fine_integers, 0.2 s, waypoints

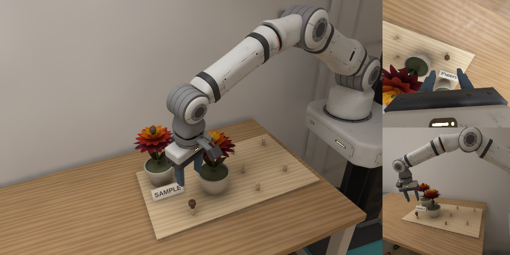R 728 203 965, 3 -16 -99, 87 49 -5, 52. Camera 834 745 1449, -19 -83 -53, -96 27 -8
72800,20288,96502,15255,26209,-1868,5247

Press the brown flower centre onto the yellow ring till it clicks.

72903,20307,95196,17352,24772,-1832,5247
